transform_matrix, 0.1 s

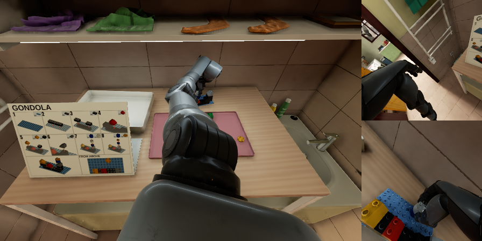R 179 -888 50, 2 1 -100, 55 -83 0, 23, tips 17 26 123, 25 66 124, 6 65 124, -14 42 56. L 552 86 348, 0 0 -100, -100 0 0, 96, tips 17 13 122, 29 -106 123, 6 -107 125, -18 -107 121. Base. Head -75 45. Camera 72 -79 594, 19 -69 -70, -96 -27 0
right matrix: 0.834 0.552 0.024 0.179 0.551 -0.834 0.015 -0.888 0.028 0.001 -1.000 0.050; gripper: 0.023; thumb: 0.017 0.026 0.123; index: 0.025 0.066 0.124; middle: 0.006 0.065 0.124; ring: -0.014 0.042 0.056
left matrix: 0.000 -1.000 -0.001 0.552 -1.000 0.000 0.000 0.086 0.000 0.001 -1.000 0.348; gripper: 0.096; thumb: 0.017 0.013 0.122; index: 0.029 -0.106 0.123; middle: 0.006 -0.107 0.125; ring: -0.018 -0.107 0.121
base: 0.000 0.000 0.000
head: -1.302 0.779

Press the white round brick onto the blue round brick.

right matrix: 0.834 0.551 0.024 0.179 0.551 -0.834 0.014 -0.888 0.028 0.001 -1.000 0.047; gripper: 0.008; thumb: 0.019 0.053 0.114; index: 0.024 0.054 0.120; middle: 0.006 0.051 0.118; ring: -0.013 0.042 0.056
left matrix: 0.000 -1.000 -0.001 0.552 -1.000 0.000 0.000 0.087 0.000 0.001 -1.000 0.349
